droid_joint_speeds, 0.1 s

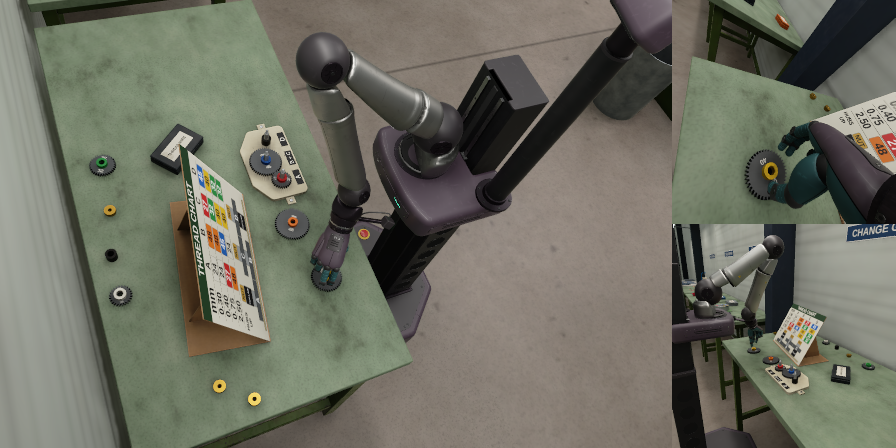R joints 15 56 23 141 -18 -38 -39, 314 136 58, 0 1 -100, 64 77 0, 47, tips 15 16 124, 24 78 125, 6 77 126, -10 40 66, -21 39 60. Torso joints 825. Base. Camera 717 567 1335, -32 -37 -87, -91 36 18

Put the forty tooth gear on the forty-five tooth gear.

[-0.07, 0.31, -0.12, -0.12, -0.03, -0.19, -0.08, 0.61, 0.000, 0.000, 0.000, 0.000, -0.010, 0.000, 0.000, -0.011, 0.000, 0.000, 0.000, 0.000, 0.000, 0.000, 0.000, 0.000, 0.000, 0.000, 0.00]
